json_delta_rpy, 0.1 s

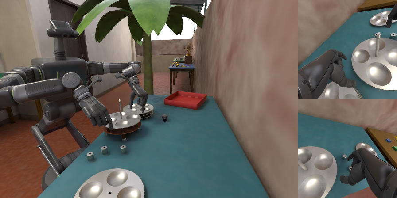R 627 -130 104, 4 27 -96, 99 -15 0, 39, tips 15 10 124, 15 84 125, 7 43 74, -10 40 66, -22 39 59. L 601 106 98, -2 -21 -98, -100 9 1, 56, tips 15 1 124, 15 -95 126, 6 -44 75, -10 -41 66, -22 -39 59. Base. Camera 1149 -514 407, -57 76 -30, 81 59 -3

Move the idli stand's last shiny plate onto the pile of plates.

{"right": {"position": {"x": -9.6, "y": 1.4, "z": -1.0}, "rotation": {"roll": -0.3, "pitch": 0.2, "yaw": 0.5}, "grip": 0.48, "thumb": {"thumb_x": 0.0, "thumb_y": -5.6, "thumb_z": 0.0}, "index": {"index_x": 0.0, "index_y": 6.1, "index_z": 0.0}}, "left": {"grip": 0.57}}
